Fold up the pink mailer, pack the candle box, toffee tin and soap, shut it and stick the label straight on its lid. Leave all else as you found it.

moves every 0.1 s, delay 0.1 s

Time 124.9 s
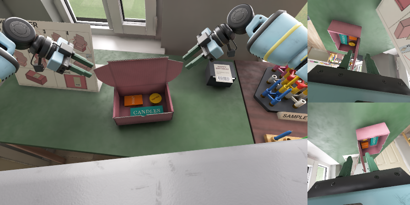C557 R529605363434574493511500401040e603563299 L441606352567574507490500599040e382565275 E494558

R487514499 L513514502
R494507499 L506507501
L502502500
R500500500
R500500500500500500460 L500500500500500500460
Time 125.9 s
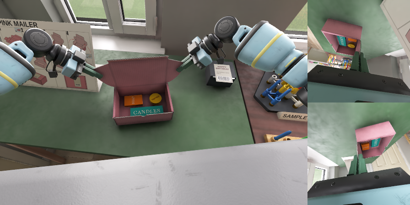C557 R523612362434575493511500401003e600566300 L447613353567574507490500599003e386568276 E494558

hold
hold
R500500497500508500500 L500500497500492501500
R500500494500517500500 L501500494500484501500
R500501490500523500500 L502500490500477501500
R499501488500527500500 L503500489500473500500
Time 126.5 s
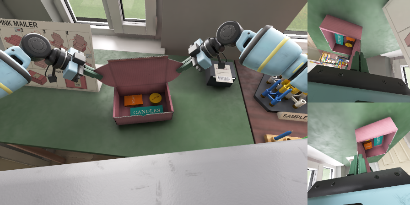C557 R523612360433574504494501400002e605567297 L447613351565574518474500597002e382569272 E494558

R497501488499529500500 L505501490500471500500
R496501489499528500500 L506500491499472500500
R494501489499527500500e506511490 L507500491499472500500e497511488
R493501489499528500500e497526490 L509501492499471500500e506526490
R491501490499530499500e486537492 L511501493499469500500e517538494
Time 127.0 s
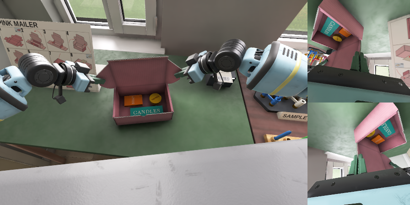C557 R521612354444574538444501417002e615567289 L450613346547574548429499570002e373570262 E494558

R489501492499532500500e475542496 L512501494499468500500e526543499
R487502494499535500500e464538502 L513501496500465500500e535539507
R486501494500539500500e454532509 L515501497500461500500e544533516
R486502495501538500500e450526511 L515501498501463499500e547527520
R487503496503533501500 L514503497503467499500e545523517
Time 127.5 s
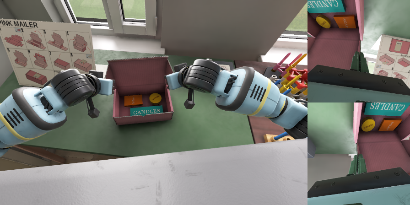C557 R515612350479573565405500470002e601586288 L457613343507573568401499510002e388589263 E494558

R492508493511521502500 L509508493511479500500e526520500
R498514487521509503500 L505514487521491501500e504520478
R502518483527502503500 L502518484528498503500e492521466
R502520484528500502500e512519472 L501520485529500504500e494519466
R502521488529499502500e508517474 L501521487529501504500e497517468
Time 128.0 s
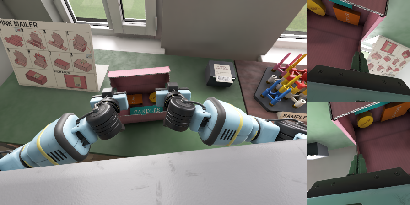C557 R513617344494546589400497495002e591598283 L460618338487546588401502485002e398601259 E494558

R503521490528498501500e505515477 L500521489528502505500e499514474
R502517492522498500500 L500518491522503505500
R501509496511499499500 L500510495511502503500
hold
hold
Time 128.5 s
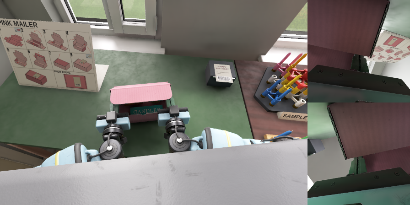C557 R513625340491510599400498491002e594605272 L460625333489510599401501489002e397607247 E494558

L501501500500500500512
hold
hold
hold
hold
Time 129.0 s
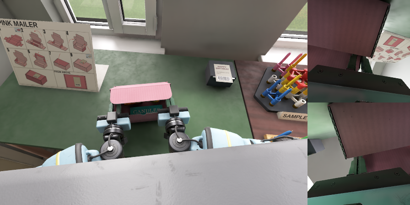C557 R513625340491510599400498491002e594605272 L461626333489510599401501489014e398607247 E494558

hold
L499499500499500500500
L501499490498499499500
L503498479497499498500
L504497472495499498500
L502497471493499499500e495501489
L492498477493500499500e487495491
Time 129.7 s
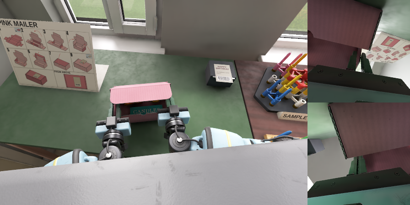C557 R513625340491510599400499491002e594605272 L462625325488515598401503487014e397608243 E494558

L479498487493500499500e477488491
L465492494486500498500e467478494
L459483497477501497540e461469496
L471479501476506497540
L487479505478511496540
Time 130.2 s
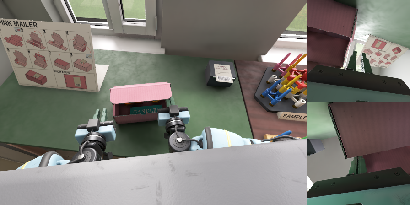C557 R513625340491510599400498491002e594605272 L449621318489539591401502487018e383599239 E494558

L495481507479513496528
L497482507479513496500
L496481507479513495500
L497481506479514496500
L499480505479516497500
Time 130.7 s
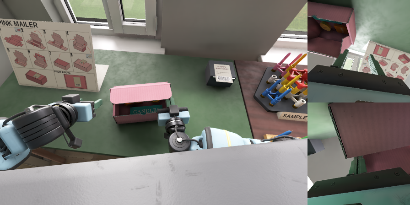C557 R513625340491510599400499491002e594605272 L444610321512571569401508508060e370580246 E494558

L502479504480519498500e500482519
L513481503485526502500e509492525
L525484501490534506500
L531484501493538509500
L531486501495538510500
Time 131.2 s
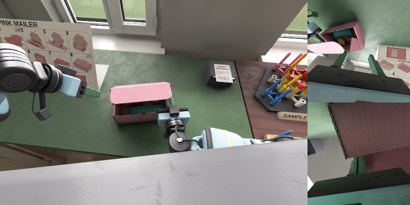C557 R513625340491510599400499491002e594605272 L449599323532588535413513547060e372571259 E494558

L536489502496537512500e534484545
L542494504497535516500e544481549
L549498509500533520500e558480552
L555502511502531523500
L549502511502525521500
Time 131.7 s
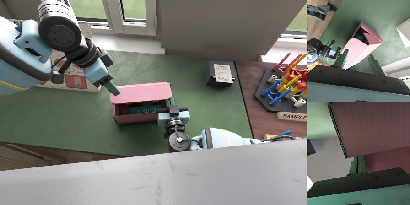C557 R513625340491510599400499491002e594605272 L470594326521597509460500592060e394563285 E494558

L540501509502520516500e554478525
L523501505502511509500e531483513
L508500502501504503500
L500501500
hold
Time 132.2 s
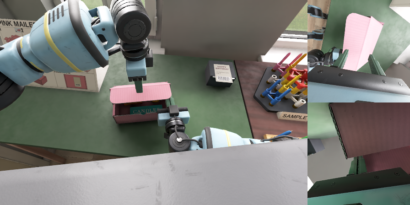C557 R513625340491510599400499491002e594605272 L487595329499600508490491599060e417554297 E494558

L500501501500499500512
L499507504500500500500
L498514506
L498517508
L498517508
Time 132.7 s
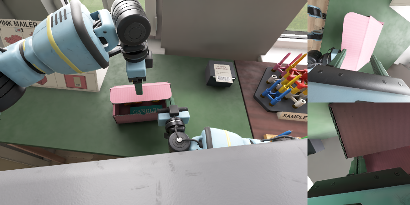C557 R513625340491510599400499491002e594605272 L487598331499600508490492599072e417556296 E494558

L499516505
L499514501499500500500
L499515502498500500500
L499518504498500500491
L499517506501500500500
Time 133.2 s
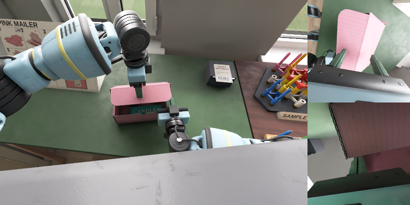C557 R513625340491510599400499491002e594605273 L486606333499600507490493599073e418560296 E494558

L499514506506500500479
L500511507511500501500
L500508509515500502483
L499505509517500502500
L499503508518500502490
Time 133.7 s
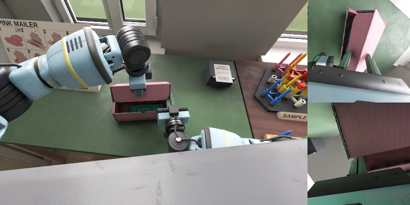C557 R514625340493510599400500492002e593605273 L486612336498598519491480598036e417563295 E494558

L499501509519500501490
L499500508518500501490e494500498
L499500506512499501494e496499500
L500501502504499500519e499499500
L500502499495500499500
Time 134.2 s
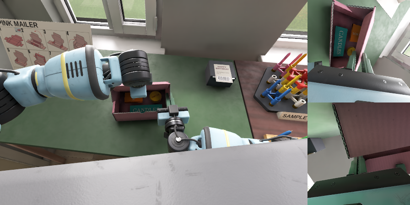C557 R514625340493510599400500493002e593605273 L486612339495588547492453588018e413563294 E494558

L500502496487500498517
L500502493482500498500
R500500499500499501511 L501500492481500498507
L501500492483500498500
R500500499 L502500493485500498500
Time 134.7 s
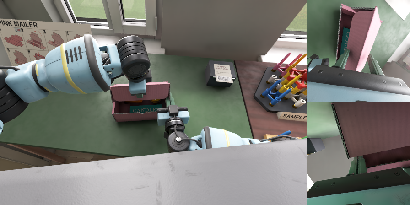C557 R513625340492511599400500492005e593605273 L486613337498597525491475596056e415563294 E494558

R500500500500499501500 L501501495489500499497
R500500499 L501501498
R499499493498501501500
R499498484496502501500
R500497476495501501500
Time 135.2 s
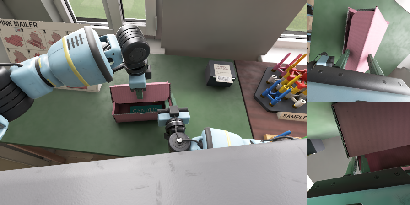C557 R513625339491512599400499492013e594605272 L486613335499599510491490599054e417563295 E494558

R503497472494500500500e506503492
R513498480493500499500e514497494
R524497492492500499500e523490496 L500502499501500500503
R535490501485500499500e534478501 L500507496505500501500
R541483503479500498523e539468506 L501514493509500501500
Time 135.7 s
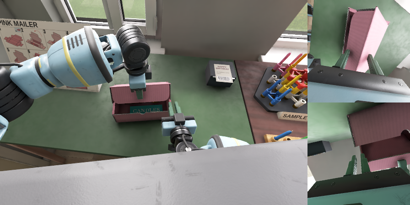C557 R519623328492524597400498493013e600604268 L486613335499599511491489599057e417563295 E494558

R533483505484497493500 L501518492510500501500
R522489508493494487500 L501520493508500501500
R518492512499491482500 L500514496504500500500
R521490514501488478500
R520490512500489479500
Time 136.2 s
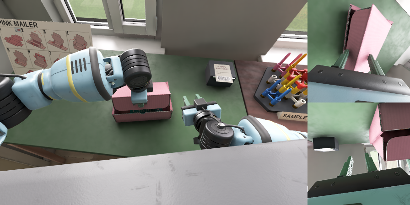C557 R535616332492545589402514484036e616589271 L486620331498597525491475596058e415567293 E494558

R516492510500491483500
R509495506500495490500
hold
R500500501500500500500
hold
